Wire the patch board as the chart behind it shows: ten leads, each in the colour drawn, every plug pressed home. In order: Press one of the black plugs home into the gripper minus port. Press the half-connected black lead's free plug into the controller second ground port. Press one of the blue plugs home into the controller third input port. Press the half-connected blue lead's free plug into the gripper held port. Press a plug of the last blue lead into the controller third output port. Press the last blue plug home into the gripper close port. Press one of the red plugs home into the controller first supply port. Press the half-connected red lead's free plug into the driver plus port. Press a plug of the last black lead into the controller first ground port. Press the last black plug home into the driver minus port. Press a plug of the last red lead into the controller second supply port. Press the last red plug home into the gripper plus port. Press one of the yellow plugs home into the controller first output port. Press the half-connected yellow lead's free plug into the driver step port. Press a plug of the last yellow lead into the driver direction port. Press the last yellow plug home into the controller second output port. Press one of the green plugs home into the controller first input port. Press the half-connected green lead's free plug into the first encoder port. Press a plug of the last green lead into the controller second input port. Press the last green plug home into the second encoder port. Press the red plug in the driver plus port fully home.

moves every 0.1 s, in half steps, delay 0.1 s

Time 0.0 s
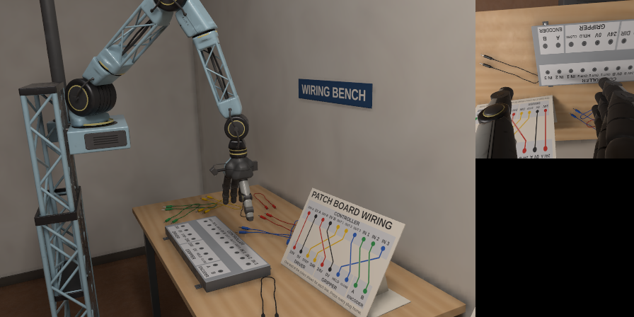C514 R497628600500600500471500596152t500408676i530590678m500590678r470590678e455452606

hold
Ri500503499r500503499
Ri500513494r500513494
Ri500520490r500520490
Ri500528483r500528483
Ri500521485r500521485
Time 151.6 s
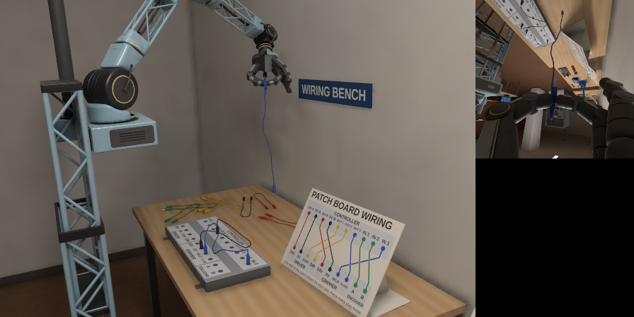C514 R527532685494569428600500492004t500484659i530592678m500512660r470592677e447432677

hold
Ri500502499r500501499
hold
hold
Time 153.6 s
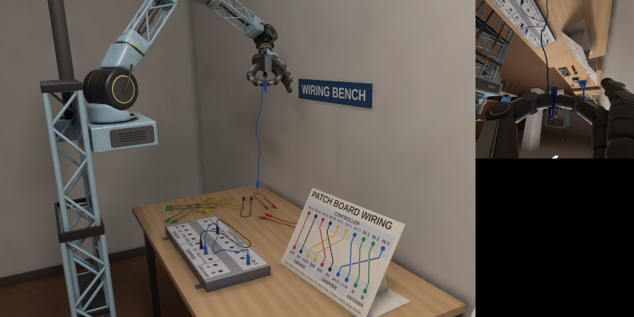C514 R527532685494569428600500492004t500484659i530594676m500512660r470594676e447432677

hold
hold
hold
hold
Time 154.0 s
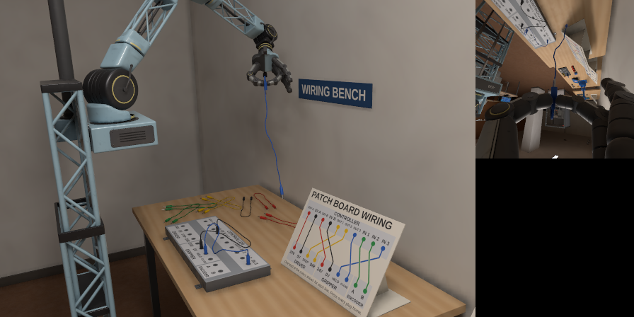C514 R527532685494569428600500492004t500484659i530594676m500512660r470594676e447432677

hold
hold
hold
hold
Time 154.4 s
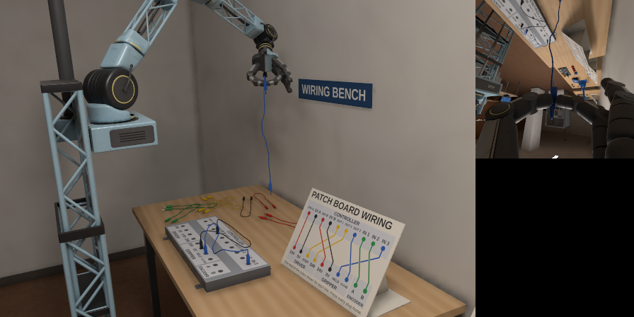C514 R527532685494569428600500492004t500484659i530594676m500512660r470594676e447432677

hold
hold
hold
hold
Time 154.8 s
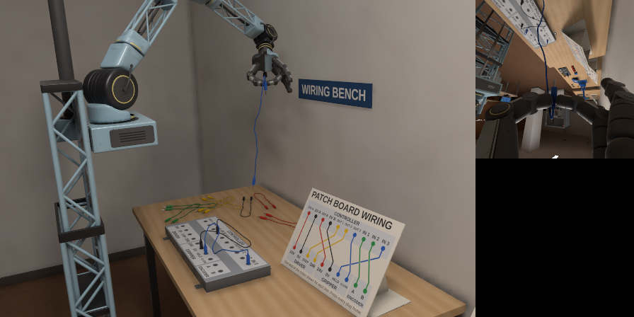C514 R527532685494569428600500492004t500484659i530594676m500512660r470594676e447432677

R515514494500498500500
R530530489
R552554480499498498500
R566574471499496498500
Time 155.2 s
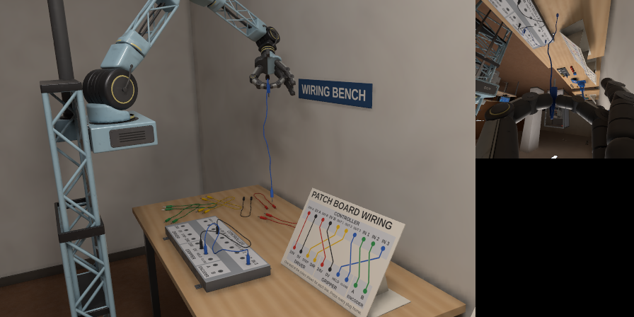C514 R532536684495569428600500493004t500484659i530594676m500512660r470594676e449434678

R570592461500496500500t500511493m500487492e561550510
R568602455500494500500t500512492m500484491e562554508
R561608450499494498500t500514491m500482489
R549614448501492497500t500515490m500479487
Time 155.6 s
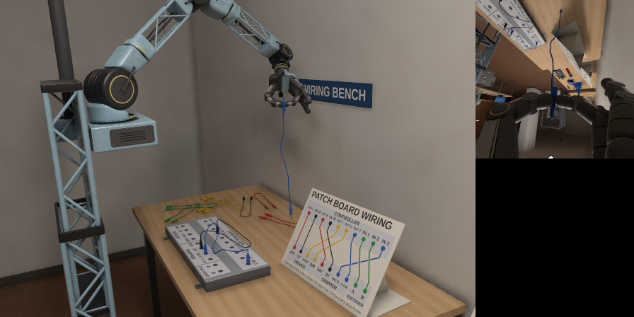C514 R546556675497568427600500496004t500484659i530594676m500512660r470594676e461445680

R536620452502492499500t500517488m500477484
R521622452502492499500t500518487m500475482
R488616453501490497500
R448602451501490497500
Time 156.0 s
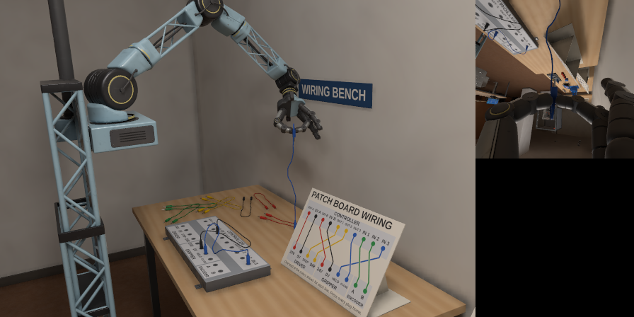C514 R553581665500568427600500500004t500484659i530594676m500512660r470594676e471457683

R414584448502492499500
R398570446502492499500
R395564445502494499500e471482513
R395564445502496499500
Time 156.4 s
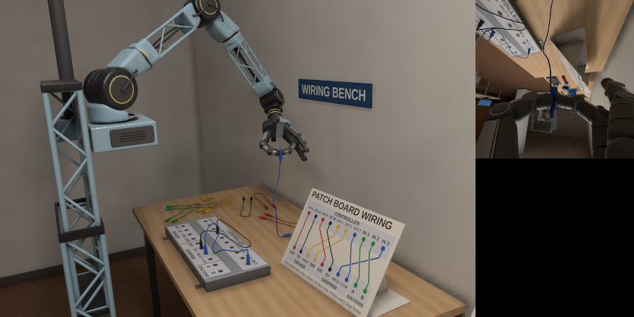C514 R532600653506568427600499507004t500484659i530594676m500512660r470594676e466458688

R399570443
R402576444500498500500
R405580447
R408580448501498502500
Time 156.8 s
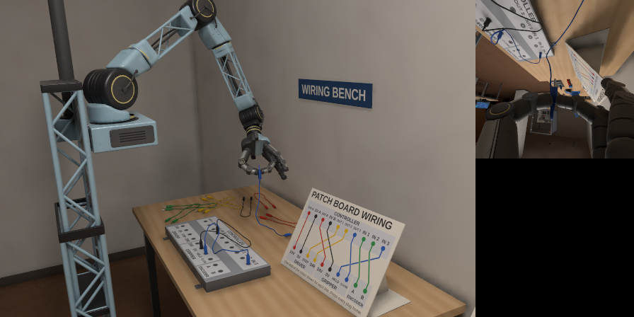C514 R511616642507568427600499509004t500484659i530594676m500512660r470594676e463463695

R412584449
R418592451e494578551
R430604459e499600553
R444612467e502614549
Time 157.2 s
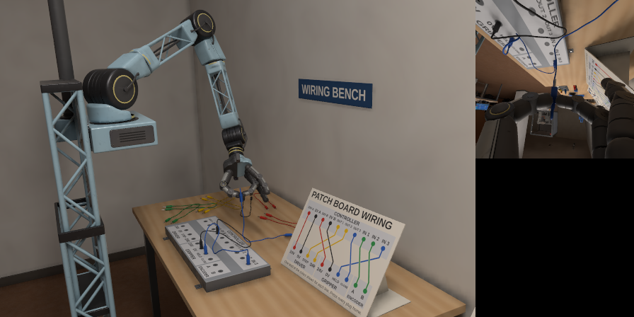C514 R496633633507568427600500509004t500484659i530594676m500512660r470594676e461475704

R460612478e499618544
R473606483502498499500e503610532
R484588489e502592521
R493570494
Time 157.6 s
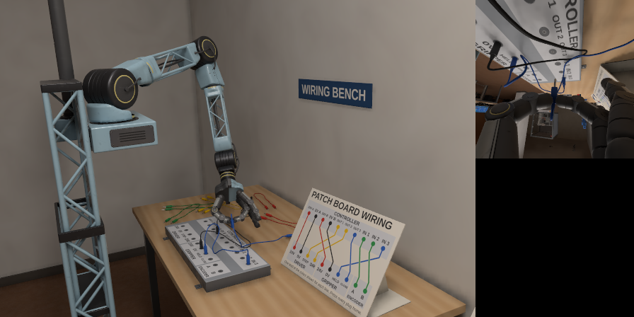C514 R488656628508568427600499510004t500484659i530594676m500512660r470594676e462499713

R497548499
R498528501
R500512500t500518489m500476484
R500504500t500515491i500497501m500480488r500497501
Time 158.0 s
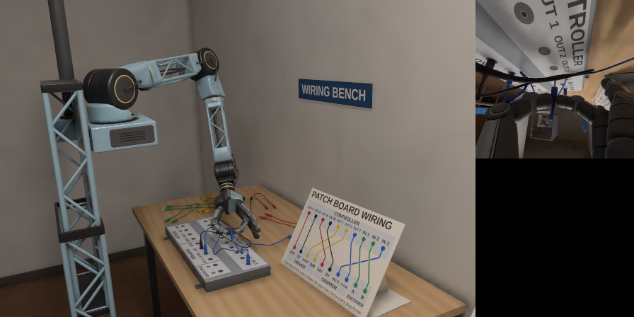C514 R487665628508568427600499510004t500484659i530594676m500512660r470594676e462511715

Rt500511493i500495502m500485492r500495502
Rt500510494i500498501m500487493r500498501
Ri500501500r500501500
hold
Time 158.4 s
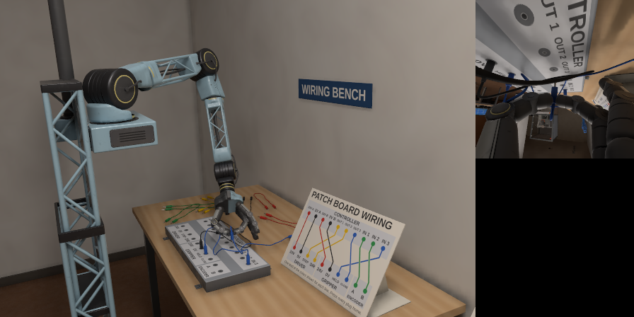C514 R487666628508568427600499510004t500484659i530591678m500512660r470591677e462511715

hold
Ri500501499r500502500
hold
hold
R499502503496500502500
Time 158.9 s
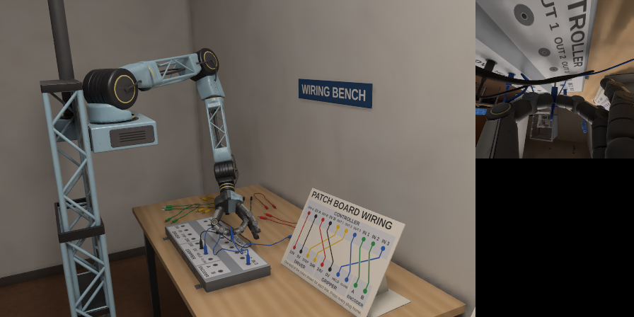C514 R487666628508568427600499510004t500484659i530593677m500512660r470595677e462511715

R499504507493500503500
R497506508491500504500
R496508506489502505500
R498508505490502502500
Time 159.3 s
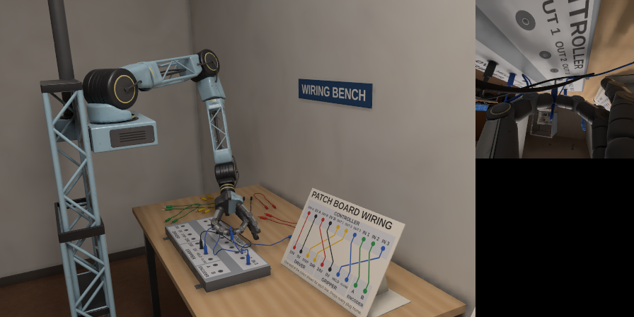C514 R487666629507565425599502510004t500484659i530594676m500512660r470595677e463513715

R498510505491500504500
R497512503
R500512500
R502512499
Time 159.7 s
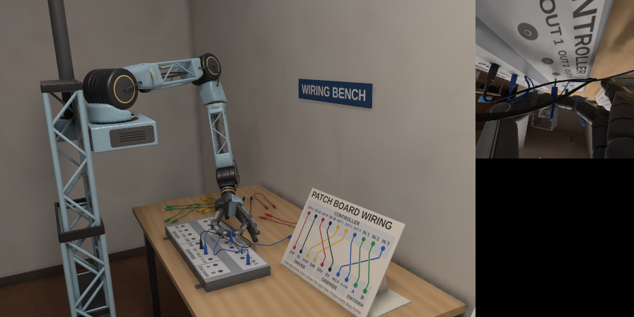C514 R486669630505561421599505509004t500484660i530594676m500512660r470595677e464517714

R500512500
R500512500
R500510500
hold
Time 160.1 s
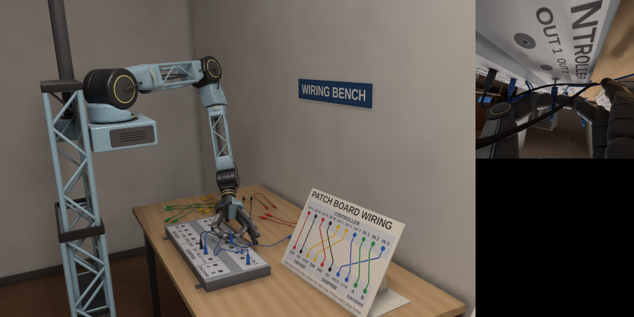C514 R487671630504561421599505509004t500484659i530594676m500512660r470595677e464519714

hold
hold
hold
R500502500
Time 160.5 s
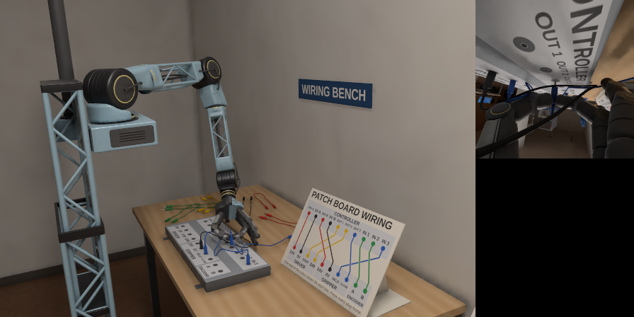C514 R487671630505561421599505509004t500484659i530594676m500512660r470595677e464520714

R500506500
R500510500t500512492i500501500m500484491r500500499
R499510498t500514491m500481489
R499508498t500512492i500504499m500484490r500504498
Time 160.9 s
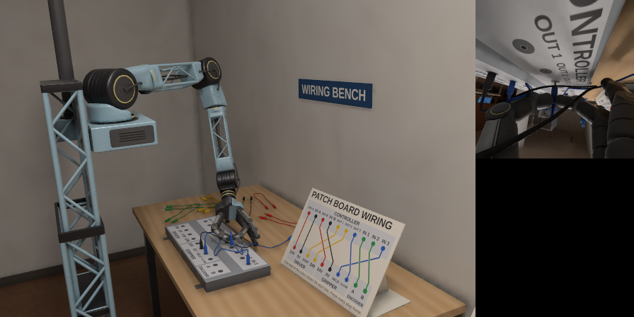C514 R487672630505561421599505509004t500484659i530594676m500512660r470594677e464521714

Rt500505495i500514493m500492495r500515492
Rt500498498i500521487m500503499r500519489
R501502497499500498500t500495499i500522486m500507500r500521487
R501500493t500495499i500516489m500508501r500518487
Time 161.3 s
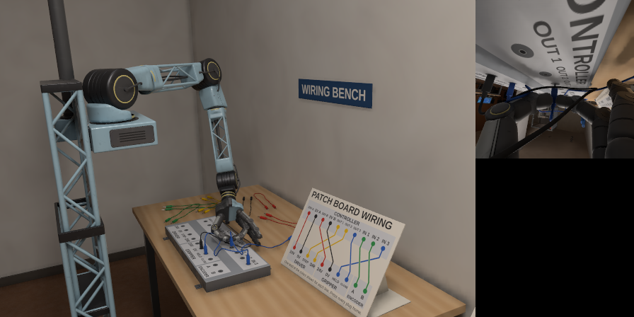C514 R487673630505561421599505509004t500484659i530607670m500512659r470606670e464522714

R500500491i500510492m500505501
R500502491t500498500
R502502490i500503497r500504496
R501502493499500498500t500505500i500503497m500497500r500504497
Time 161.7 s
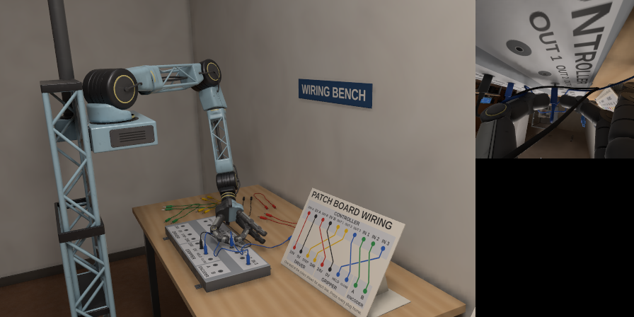C514 R487674628505560420599504509016t500479658i530621660m500519660r470621660e464523714

R500502496t500506500m500495500
hold
R500502500t500499500m500495500
R500504500t500502498m500494497r500499500
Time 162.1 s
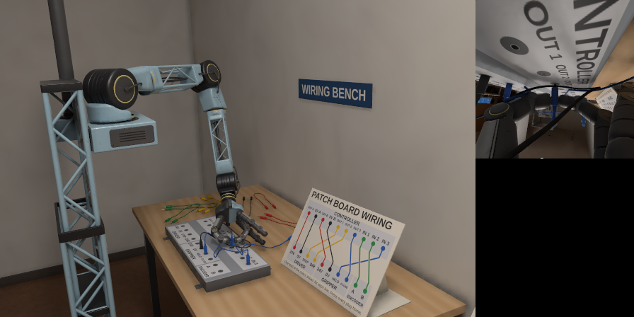C514 R487674628505560420600503509009t500483658i530621661m500515660r470624658e464524715

R500508500t500510494i500500499m500484490r500494505
R500510500t500517490i500497503m500475483r500493506
R500512500t500518489i500494505m500474482r500492506
R500516500t500517490i500494505r500492506
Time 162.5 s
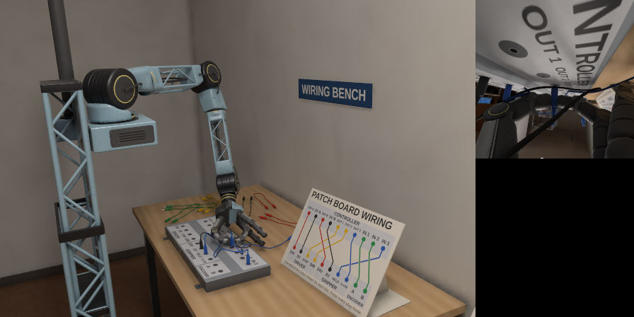C514 R487674628505560420600503509005t500484657i530618663m500513658r470620661e464524715

R500520500i500493505r500492506
R501522502i500494504m500474484r500492505
R501524502i500496503r500492505
R501526502i500495503r500492505
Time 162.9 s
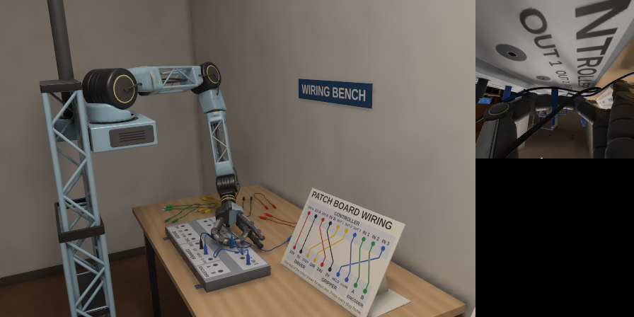C514 R487676627506560420600503509005t500484656i530610669m500513658r470609669e464526715

Rr500492505
R502520504t500516492i500498501r500492504
Ri500497502r500494503
Ri500496502r500495502
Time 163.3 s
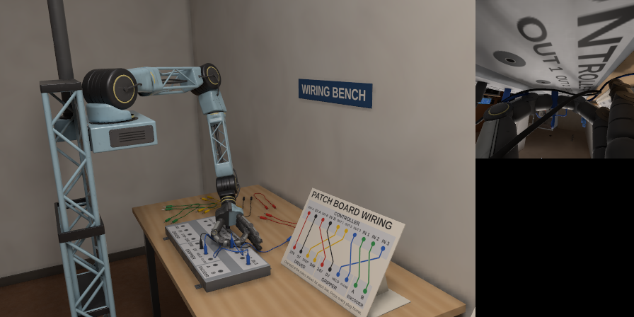C514 R487677627506560420600503509005t500485655i530606671m500513658r470600674e464527715

hold
hold
Ri500497501r500498501
hold
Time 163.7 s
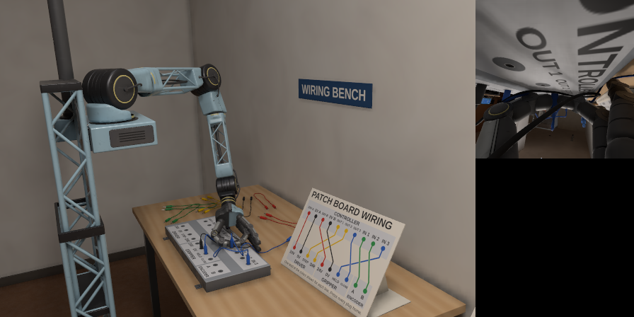C514 R487677627506560420600503509005t500484656i530602673m500513658r470596676e464527715

R502516504i500496502
R502518504i500495502e508512494
R501520502
R501522502
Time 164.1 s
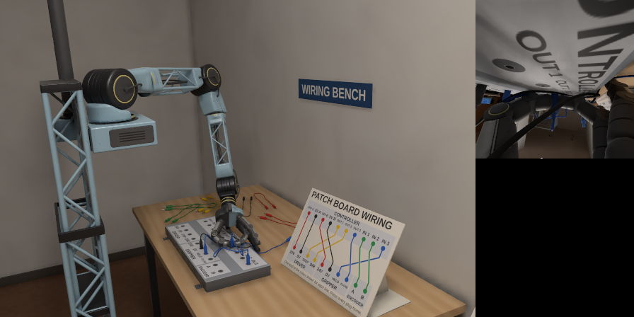C514 R487678627506560420600503509005t500484655i530597675m500513658r470594676e464527714

R502522504
hold
hold
hold
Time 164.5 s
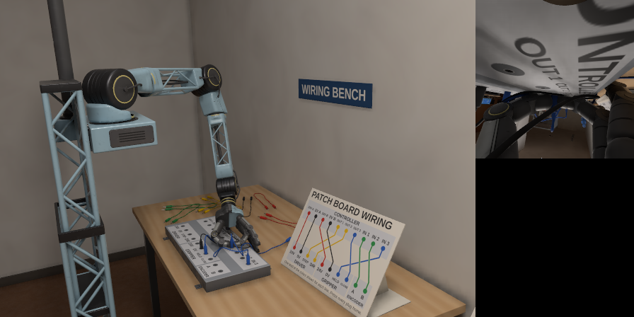C514 R487678627506560420600503509005t500484655i530596676m500513658r470594676e464528714

R503514501i500499501
R503508501t500512494i500505497m500480488r500507497
R501504502t500503499i500518490m500493496r500519490
R501500502t500496502i500524485m500504501r500520489
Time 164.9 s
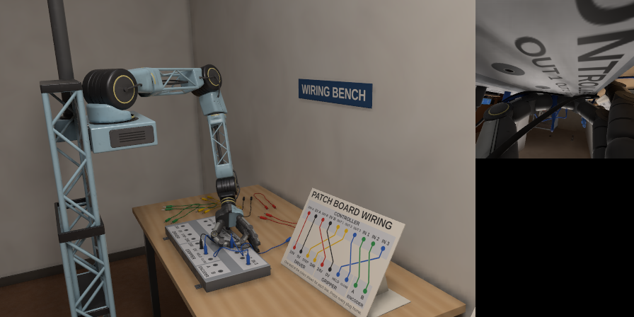C514 R487678627506560420600503509005t500484656i530598675m500513659r470598675e464528714

R500486509t500495502i500517489m500506501r500516489
R498466520503500501500t500495502i500513489m500506502r500511492
R498438531512500502500e477422512
R496418532520500502500t500499501m500501501r500507494e468394512
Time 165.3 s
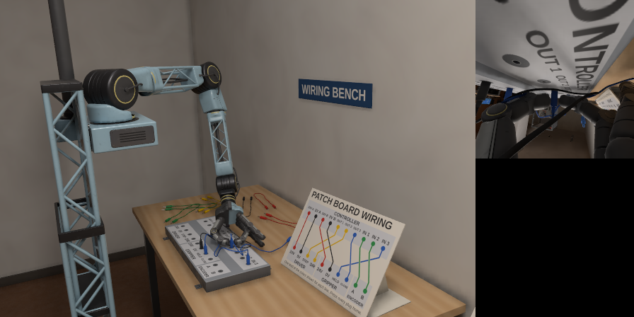C514 R487675630506561421599503510014t500480657i530619661m500518660r470615665e464523715

R498420525529502502500i500502498e488378492
R499434513532502504500i500501500r500505496
R502456504526502504500i500500501
R500474500516502502500i500500501r500505496
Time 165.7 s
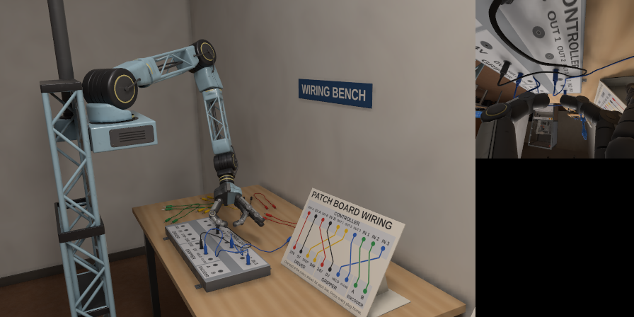C514 R486659635505575434599503510016t500479658i530625656m500519661r470619662e460500714

R498490501507502501500r500503497
hold
Rr500502498
Ri500501499r500504496
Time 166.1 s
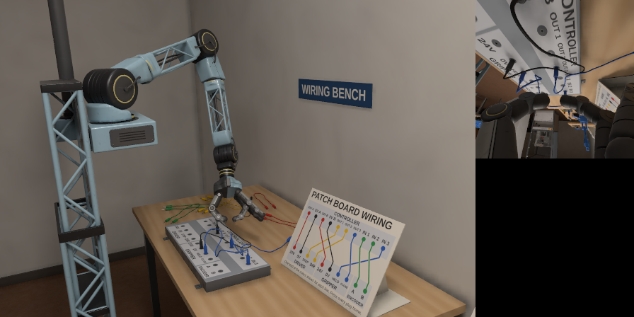C514 R486656636503580440600503509016t500479658i530624658m500519661r470622659e463493710

R500498500
R503480501500496500500
R508456503502494499500
R513424505504488498500
